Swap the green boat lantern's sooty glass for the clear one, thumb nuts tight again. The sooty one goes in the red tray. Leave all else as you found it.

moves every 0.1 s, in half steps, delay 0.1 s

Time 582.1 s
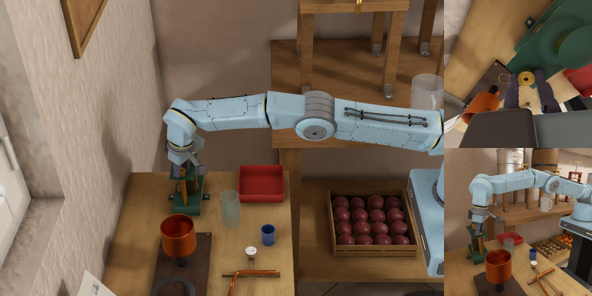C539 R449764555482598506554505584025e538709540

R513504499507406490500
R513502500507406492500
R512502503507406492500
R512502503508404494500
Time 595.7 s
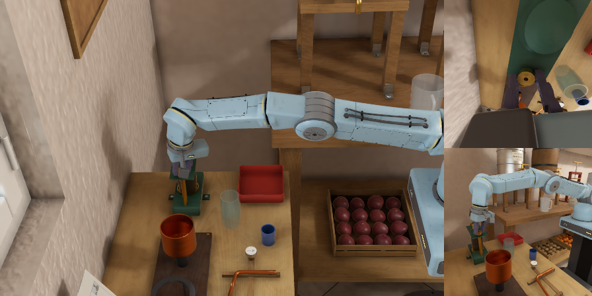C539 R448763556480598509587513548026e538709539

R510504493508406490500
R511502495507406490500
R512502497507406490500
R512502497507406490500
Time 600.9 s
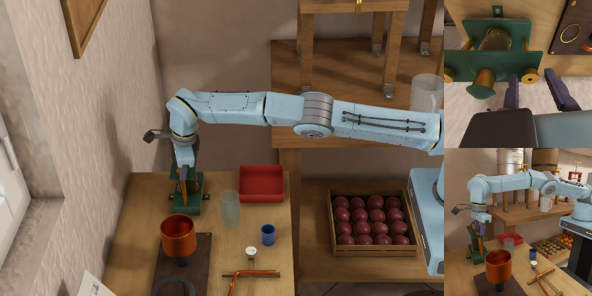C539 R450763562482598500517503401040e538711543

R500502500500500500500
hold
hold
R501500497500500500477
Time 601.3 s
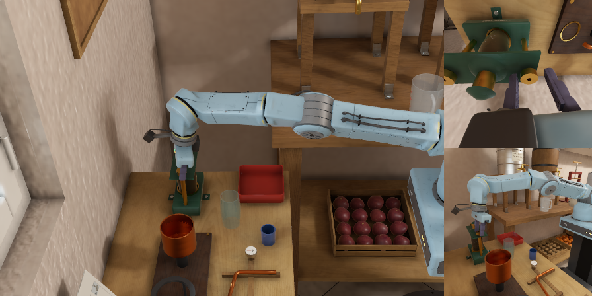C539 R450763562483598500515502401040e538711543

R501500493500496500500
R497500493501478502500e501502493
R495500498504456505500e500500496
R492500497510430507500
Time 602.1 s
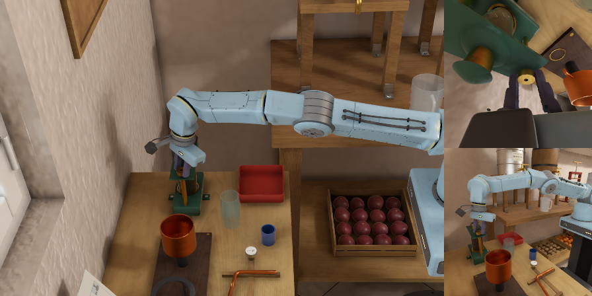C539 R448763560479598495574512434026e538711543

R497500488542394501500
R499502487543394498500
R501502488537398494500
R504504489528398489500
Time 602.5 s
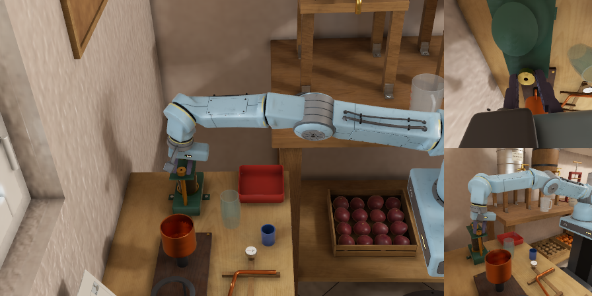C539 R447762557479598506597520511026e538710539

R507504490518402487500
R507504492512402488500
R510504493508404490500
R511504495506406489500
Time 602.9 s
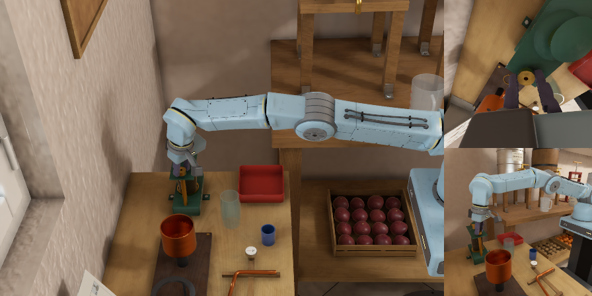C539 R449763555482598508564506577025e538709539

R512504497507406490500
R510502498505406491500
R511502499507408492490
R512502501508406494500
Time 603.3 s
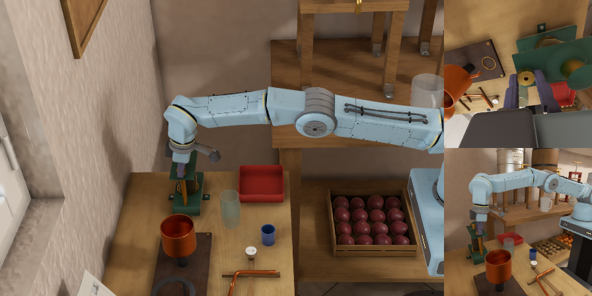C539 R451763555486599500498500600025e538710542

R511502504507404497500
R509502505509404496500
R510502507512402497500
R506502508513402499500
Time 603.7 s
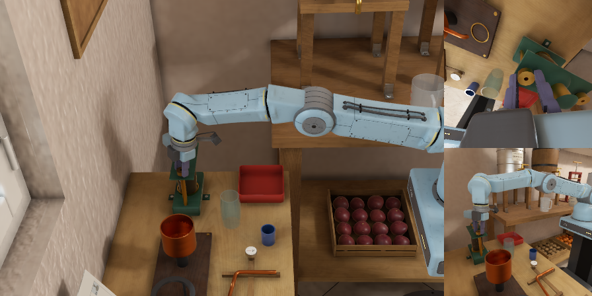C539 R453763555490600497433496574025e538711545

R504502509513402499500
R502502510513402500500
R501502511513400500500
R499502512513400500500
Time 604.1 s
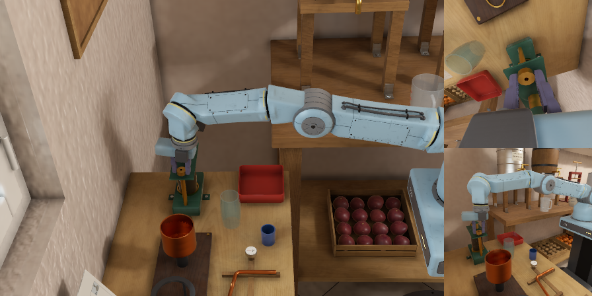C539 R454763558493600501401493509025e538711546

R498502510512404501500
R497502508509420500500
R498502505506444499500
R499502503503468501515
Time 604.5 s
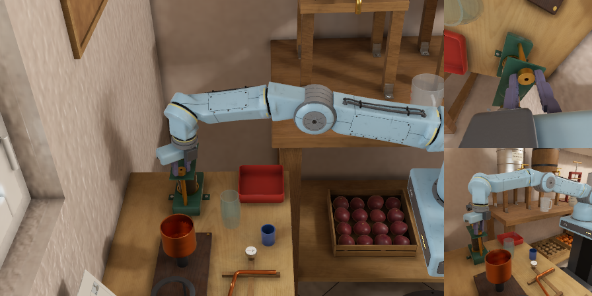C539 R453763560491599504418495443025e539710547

R501502502
R505504502499504498500
R508500503497526499500
R511500499496550500500
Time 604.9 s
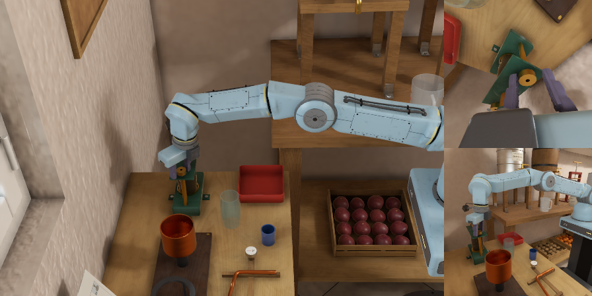C539 R454764560490599504426496433040e539709548

R509500491494576501500
R506502484489594501500
R503500483487600501500
R501498484487602501500
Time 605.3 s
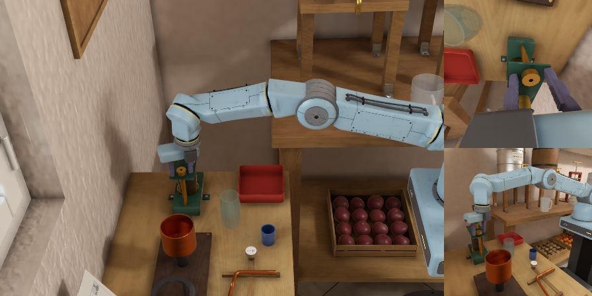C539 R455764559492600503402493479040e540706546

R496500482487602501500
R493500484487602501500
R490500487489600501500
R489500490490598502500
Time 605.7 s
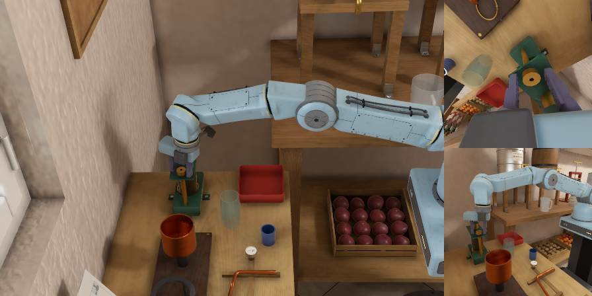C539 R455764555491600499416493554040e540706544

R487500491493598503500
R486498493494598505500
R483500497494596505500
R483500501494598507500
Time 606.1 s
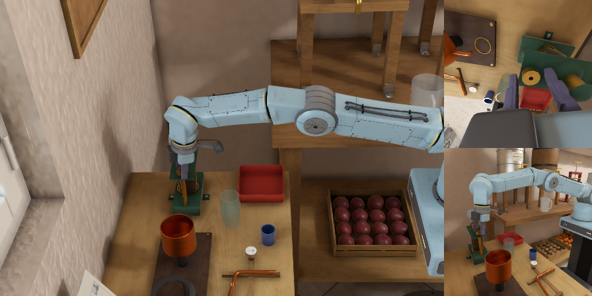C539 R452764553487599499474497597040e539708542

R484500503494598507500
R485498505493596510500
R484500509494596511500
R487498510492596510500
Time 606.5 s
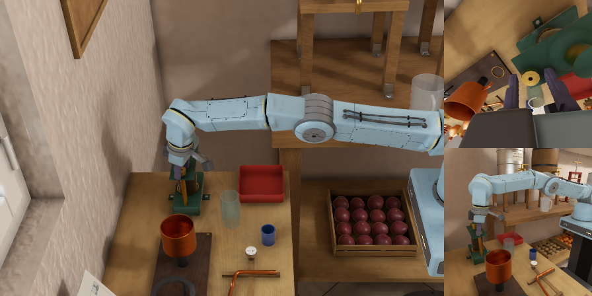C539 R448763554483598505546503589040e538712540

R490498511488596512500
R494496516482598513500
R498496514473600512500
R499498518464600508500
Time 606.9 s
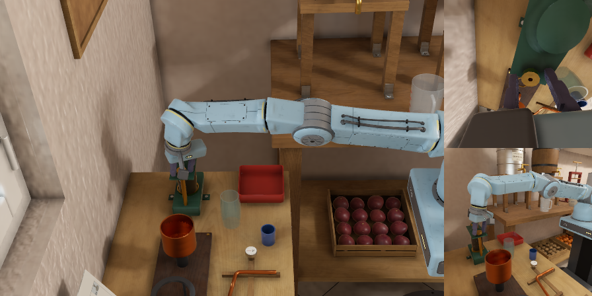C539 R446763556480597509592516535040e537714540

R500500520460600505500
R504502518463600501500
R506502513468596497500
R509502509477578497500
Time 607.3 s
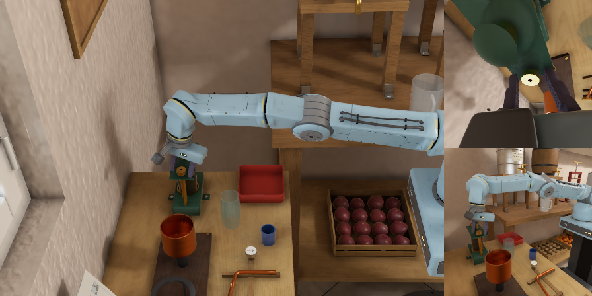C539 R446763560478598498588519457040e538715546

R509504505488556497500
R505498498495528498500
hold
hold
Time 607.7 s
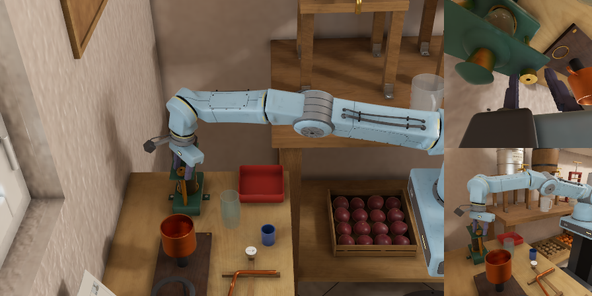C539 R448763561479598496562510422040e538712545

hold
hold
hold
R503502497500500500477
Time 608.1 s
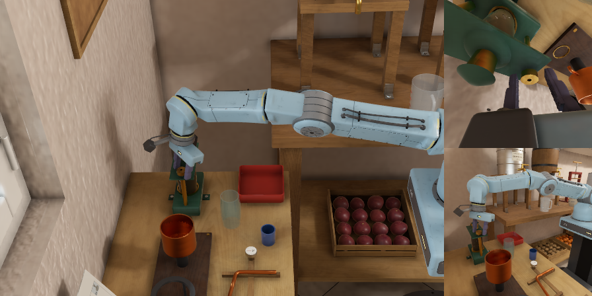C539 R448763561479598496562510422040e538712545

R506502493500496500500
R503500492503480501500
R498498495508458503500
R495498494520428504500e498504490
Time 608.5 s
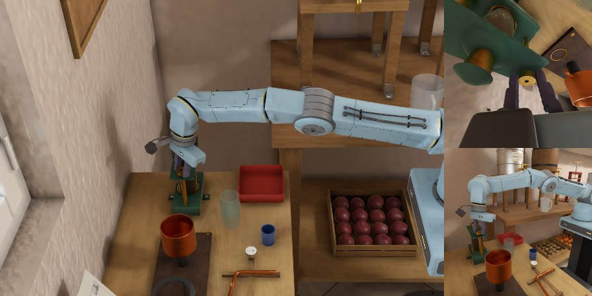C539 R448763560479598495570512429027e539709544

R495496489530406504500
R497498488538398500500
R499498487540398497500
R502500486537398494500
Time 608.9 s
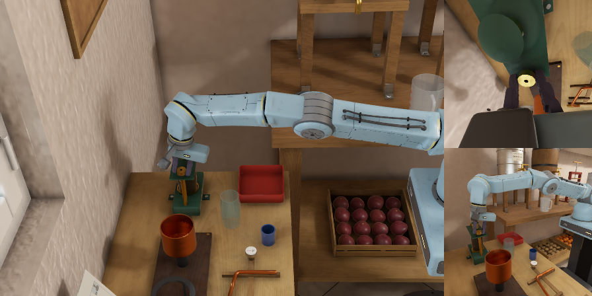C539 R447763558479598503598521493026e538711541

R505502487531398490500
R508502488521400488500
R508502490514402487500
R511500491509404487500
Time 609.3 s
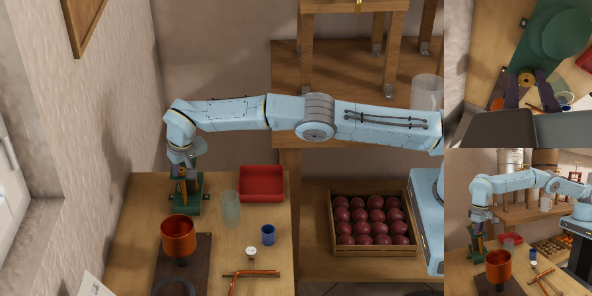C539 R448763556481598509575509566026e538709538

R512500492507406490500
R513500494505408491500
R514500496507408490500
R513500499507408490490
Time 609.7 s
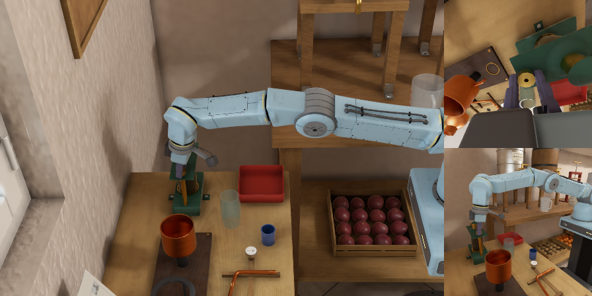C539 R450764555484599502514500599025e539708541

R513500500507406492500
R512500503508404494500
R513500505509404496500
R510500507510406498500
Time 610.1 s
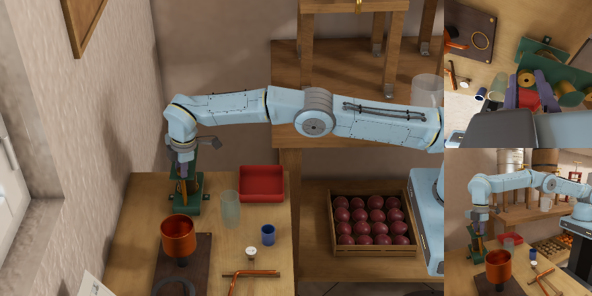C539 R452764555489599497446496584025e538710544

R509500509513404499500
R507500510514402498500
R505500511515400500500
R503498512517402499500
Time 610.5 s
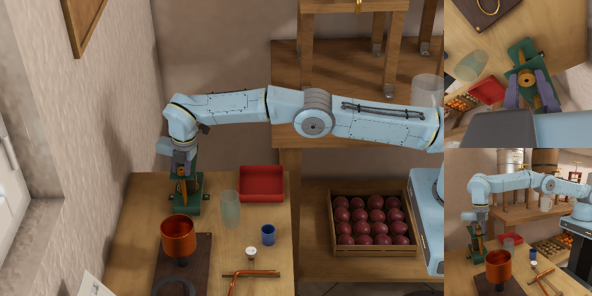C539 R454764557493600500403493525025e538712546

R501498511518402496500
R499500512518406496500
R498498510517412499500
R497498508513434499500
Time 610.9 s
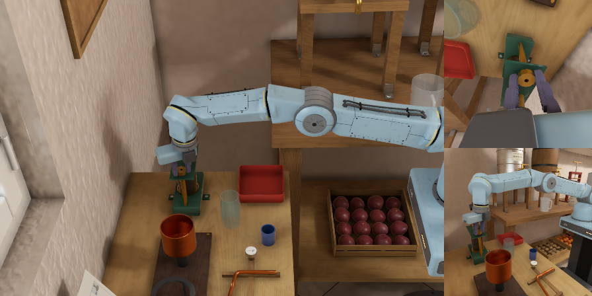C539 R454763559492599508411496455025e539710545

R498498505508458498500
R499496503504478500500
R499492503
hold
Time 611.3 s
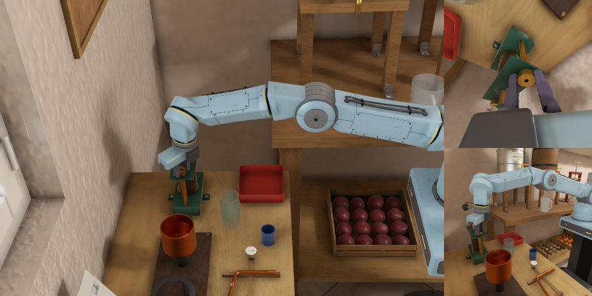C539 R453763560490599511428500431025e539707545

R501492502
hold
hold
R500488500
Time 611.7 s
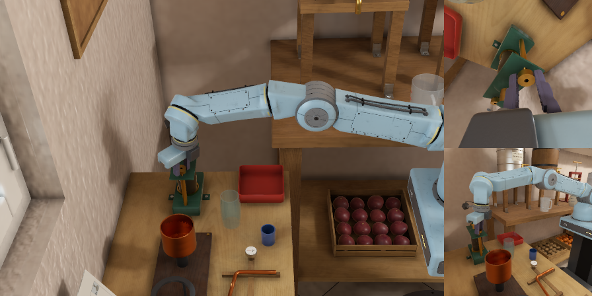C539 R453762560489599511427500431025e539706545

R501478502500502500500
R511474499500512500500
R523476496499526498500
R541474492497548499500e525426497
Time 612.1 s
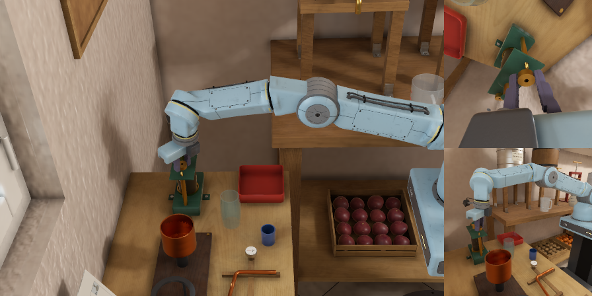C539 R455758560490599512423500436025e540704545

R558478491497568499500e534410493
R572494489497582499500e534414473
R577516485495590498500e530432464
R577536485496594500500e527448468
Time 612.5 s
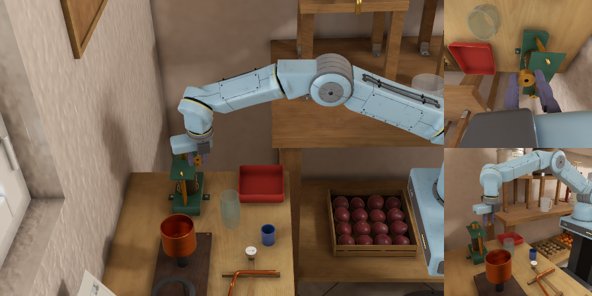C539 R468756558497599512401499484025e546686542

R577546487496596500500e524458471
R578554484495596502500e521464469
R580556483495600504500
R582558482497602503500
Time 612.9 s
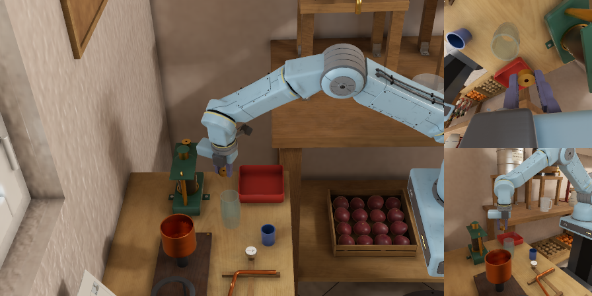C539 R485766554503600507416499554025e552676535

R582558482497604503500
R578560482498600505500
R572562485500594504500
R556568488502572504500
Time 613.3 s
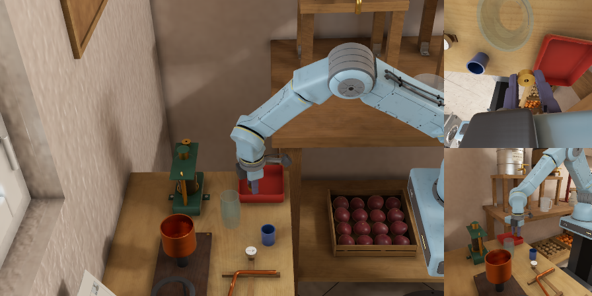C539 R502780551502600502477499597025e555672528

R534574493501544502500
R516568497500522500500
R506558499
R502538499
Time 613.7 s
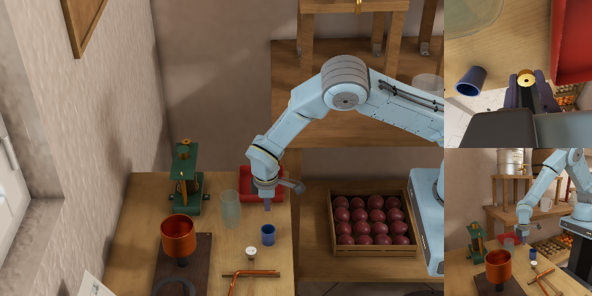C539 R509795549501600502507498600025e551678525

R500524500
R500516500
R500516500
R500514500500500500512
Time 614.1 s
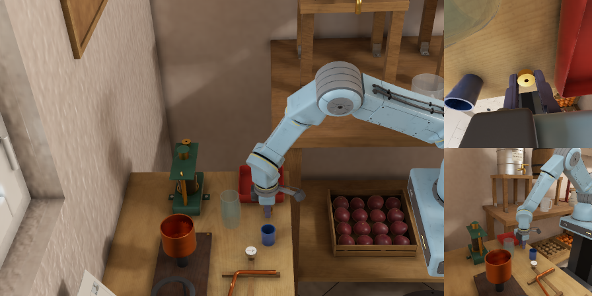C539 R509800549501600502506498600025e549682526

hold
hold
hold
hold
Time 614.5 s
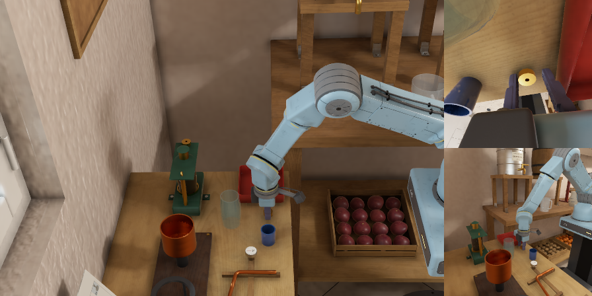C539 R509802549501600502506498600037e548684526

hold
R500492496
R499482494500502500500
R495468498500510500500
R489462509499522498500
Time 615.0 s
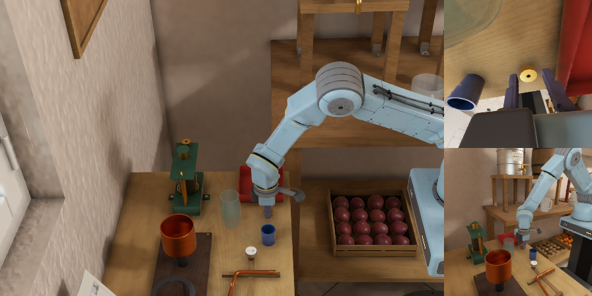C539 R508799548501600502508498600037e549682526

R475460522498544496500
R463462534498566496500
R454458543498586495500
R448454550498596495500
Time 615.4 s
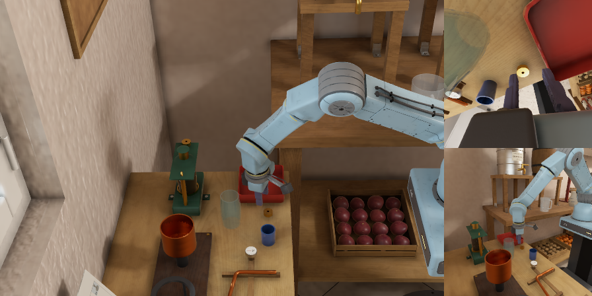C539 R502790554504600499545499589037e549681524

R444452552496602495500
R443452553494602496500
R443452553492602497500
R444454552493602499503
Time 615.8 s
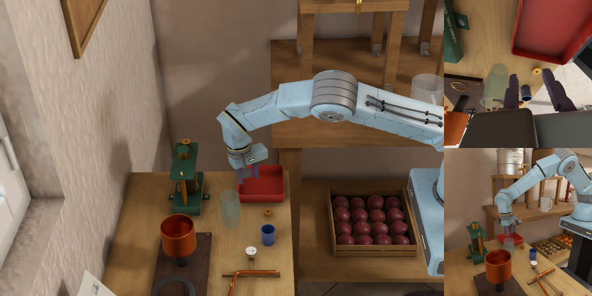C539 R490779565504600492594499533037e546687527

R444452550492602502500e485534529
R441452553493602503500
R439452554494602505500
R441452553495600504500
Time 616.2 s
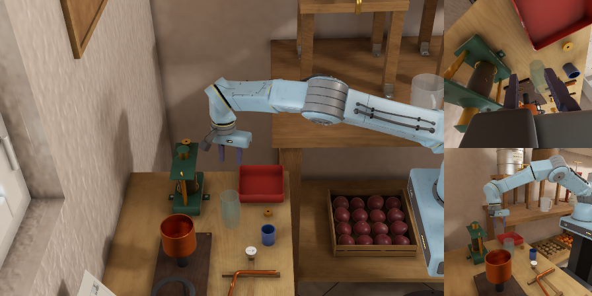C539 R478768577494599486590500457040e543695534

R444456552496596506500
R447462548497592508500
R448466546499586507500
R448476539499576507500e492548535
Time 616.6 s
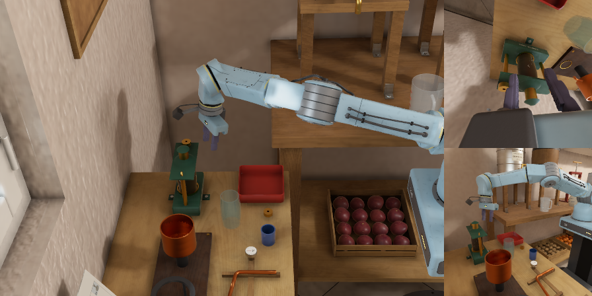C539 R466759587482598492540500408040e541701542

R447484533501570506500e494552545
R454492525501562506500
R463496519501552506500
R476500511502536505500
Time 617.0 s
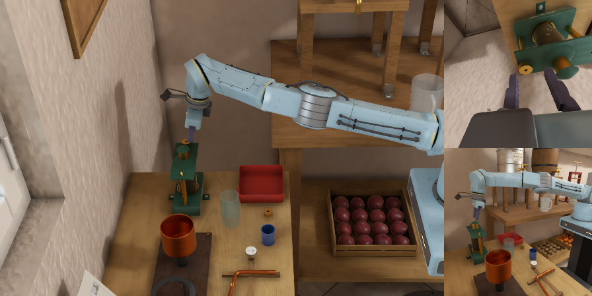C539 R456756594477597502491500400040e539711552

R490502507502522504500
R496498502501510502500
hold
hold
